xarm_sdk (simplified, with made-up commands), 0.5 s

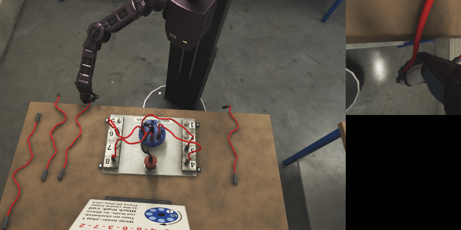R 426 -339 745, -59 9 -80, 73 -36 -58, 10, tips 13 26 106, 18 48 107, 2 49 107, -8 33 55, -18 33 50. Base. Camera 882 333 2069, -42 -16 -90, -51 86 8
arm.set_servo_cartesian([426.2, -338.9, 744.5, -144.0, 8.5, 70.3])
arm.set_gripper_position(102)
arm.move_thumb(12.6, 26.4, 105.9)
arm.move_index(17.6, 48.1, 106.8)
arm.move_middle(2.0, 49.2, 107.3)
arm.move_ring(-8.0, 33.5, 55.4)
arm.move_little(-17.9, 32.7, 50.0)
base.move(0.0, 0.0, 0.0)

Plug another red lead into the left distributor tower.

arm.set_servo_cartesian([424.0, -340.9, 820.8, -163.0, -0.1, 69.2])
arm.set_gripper_position(0)
arm.move_thumb(11.4, 47.1, 99.1)
arm.move_index(16.9, 38.7, 103.8)
arm.move_middle(3.7, 36.8, 101.3)
arm.move_ring(-8.0, 33.5, 54.6)
arm.move_little(-17.4, 32.6, 49.7)
base.move(-0.1, -0.1, 0.0)
